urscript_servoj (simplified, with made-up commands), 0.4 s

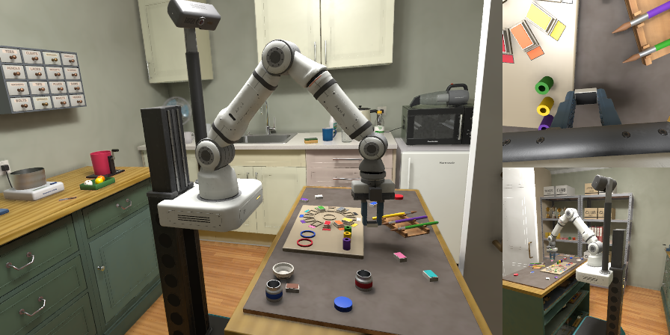R joints 8 37 103 0 39 -110, 592 -72 80, 0 0 -100, 98 21 0, 30. Torso joints 560. Base. Camera 586 -1019 486, -35 91 -24, 94 34 -7
servoj([0.1346, 0.6497, 1.8049, -0.0010, 0.6845, -1.9150])
rq_move(185)
set_torso([0.560])
set_base([0.000, 0.000, 0.0000])

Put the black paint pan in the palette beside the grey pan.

servoj([-0.0358, 0.5727, 1.9626, 0.0034, 0.6118, -1.9621])
rq_move(192)
